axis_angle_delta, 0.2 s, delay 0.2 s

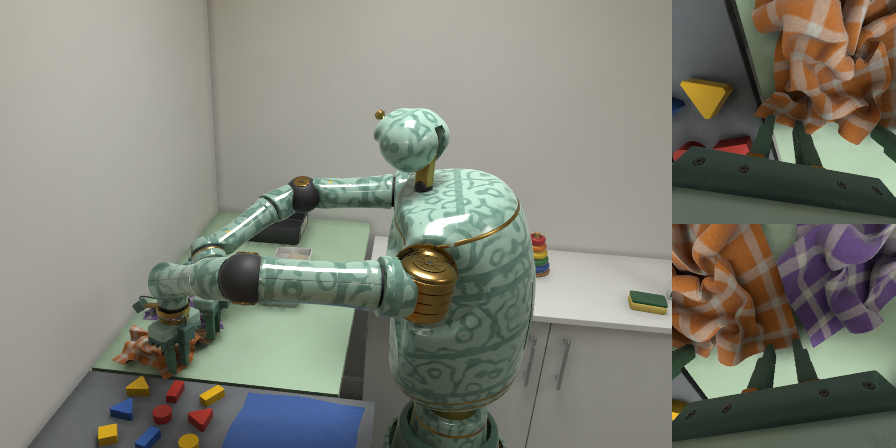R 587 11 19, 0 0 -100, 1 -100 0, 25. L 619 150 20, 0 1 -100, -40 -92 -1, 26. Base. Camera 128 1188 857, 13 -91 -40, -99 -15 3

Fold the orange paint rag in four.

right position: 0.1 -0.1 -0.4; rotation: 0.19 -0.98 -0.02 0.1
left position: 0.0 -0.1 -0.4; rotation: 0.07 -1.00 -0.01 0.1
base: 0.0 0.0 0.0
